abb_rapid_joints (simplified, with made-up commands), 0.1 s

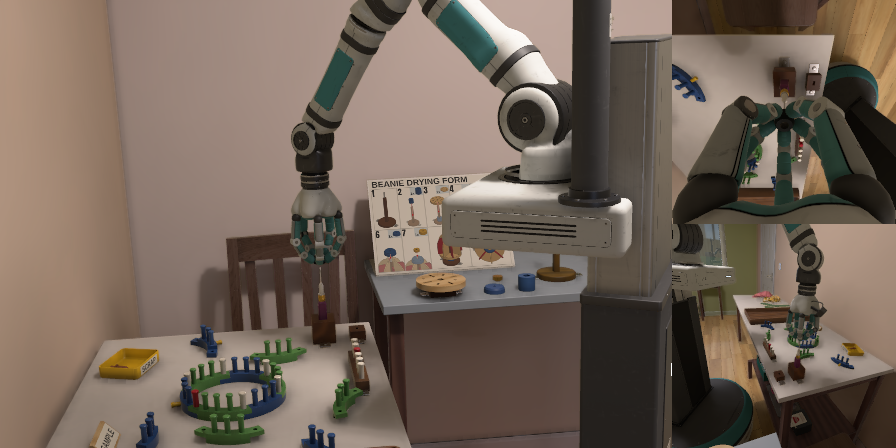R joints 10 37 109 0 34 -167, 556 -83 875, 0 0 -100, -93 38 0, 20, tips 0 -17 145, 17 -6 146, 11 15 146, -11 15 145, -17 -6 145. Torso joints 714. Base. Camera -321 1466 1339, 46 -86 -22, -88 -46 -5
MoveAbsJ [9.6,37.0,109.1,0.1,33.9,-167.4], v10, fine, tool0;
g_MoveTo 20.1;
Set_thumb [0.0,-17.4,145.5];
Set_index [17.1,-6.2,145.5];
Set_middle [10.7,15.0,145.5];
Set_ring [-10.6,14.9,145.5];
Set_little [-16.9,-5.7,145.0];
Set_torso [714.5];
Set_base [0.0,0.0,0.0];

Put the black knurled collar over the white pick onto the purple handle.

MoveAbsJ [9.6,37.5,109.0,-0.2,33.5,-167.3], v50, fine, tool0;
g_MoveTo 5.1;
Set_thumb [0.0,-7.1,140.0];
Set_index [2.7,-0.7,137.1];
Set_middle [1.7,1.0,136.7];
Set_ring [-2.1,1.6,137.0];
Set_little [-3.0,0.2,136.3];
Set_base [-0.1,0.1,0.0];
